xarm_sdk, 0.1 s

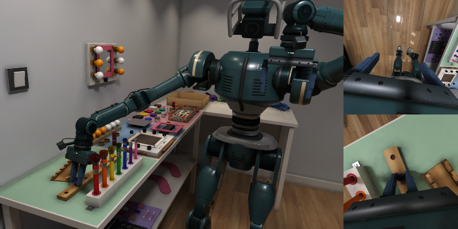R 573 -475 35, 30 0 -95, -2 -100 -1, 25. L 379 173 438, 0 0 -100, 0 -100 0, 110. Base. Camera 1166 226 556, -85 -45 -27, -48 88 5
right.set_servo_cartesian([572.8, -475.2, 35.3, -179.4, -17.3, -1.1])
right.set_gripper_position(194)
left.set_servo_cartesian([379.2, 172.8, 438.0, 180.0, 0.0, 0.1])
left.set_gripper_position(850)
base.move(0.0, 0.0, 0.0)

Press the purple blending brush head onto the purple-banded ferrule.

right.set_servo_cartesian([572.8, -475.4, 35.4, -179.2, -17.5, -1.2])
base.move(-0.1, 0.0, 0.0)
